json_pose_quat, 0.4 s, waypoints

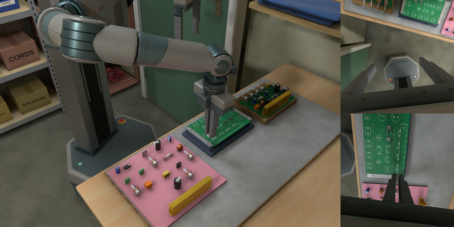R 679 -262 91, 0 0 -100, 89 -45 1, 8. L 472 -2 264, 0 0 -100, 0 -100 0, 128. Base. Camera 909 -940 753, -37 67 -64, 88 47 -2
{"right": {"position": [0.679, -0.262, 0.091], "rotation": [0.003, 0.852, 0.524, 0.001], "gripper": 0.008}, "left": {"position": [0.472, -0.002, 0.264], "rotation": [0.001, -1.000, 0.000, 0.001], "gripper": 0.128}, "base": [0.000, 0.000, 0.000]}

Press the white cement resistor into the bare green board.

{"right": {"position": [0.651, -0.176, 0.081], "rotation": [0.000, 0.832, 0.555, 0.001], "gripper": 0.000}}
